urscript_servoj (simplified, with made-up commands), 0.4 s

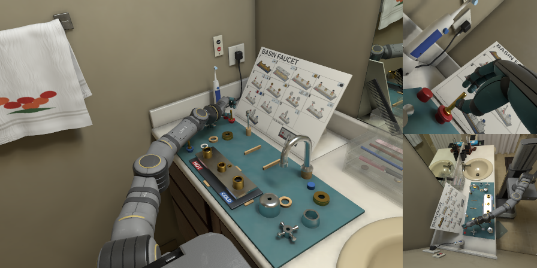R joints 21 90 -83 36 25 14 61, 575 -553 68, 24 -63 -74, 26 -69 68, 22, tips 13 23 104, 20 57 105, 5 57 105. Torso joints 451. Base. Camera -302 -14 630, 77 -35 -54, -47 -87 -11
servoj([0.3684, 1.5632, -1.4571, 0.6247, 0.4379, 0.2447, 1.0625])
rq_move(187)
set_thumb([0.013, 0.023, 0.104])
set_index([0.020, 0.057, 0.105])
set_middle([0.005, 0.057, 0.105])
set_torso([0.451])
set_base([0.000, 0.000, 0.0000])

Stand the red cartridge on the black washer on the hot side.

servoj([0.3641, 1.6083, -1.5199, 0.6141, 0.4415, 0.2639, 1.1391])
set_thumb([0.013, 0.022, 0.105])
set_base([0.000, 0.000, 0.0007])
